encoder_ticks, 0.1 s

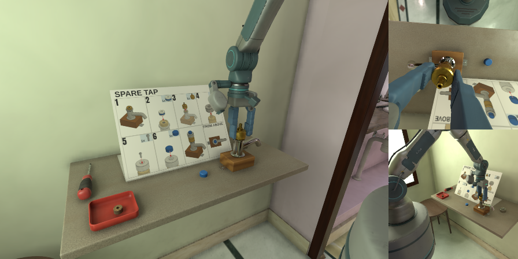R joints 11 44 99 0 37 3, 588 -113 123, -1 0 -100, 24 97 0, 41. Torso joints 262. Base. Camera 98 324 381, 82 -46 -36, -48 -88 2
2177,2552,3175,2044,2467,2078,41,262,0,0,2048

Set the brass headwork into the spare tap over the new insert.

2182,2561,3158,2051,2472,2374,31,262,0,0,2048
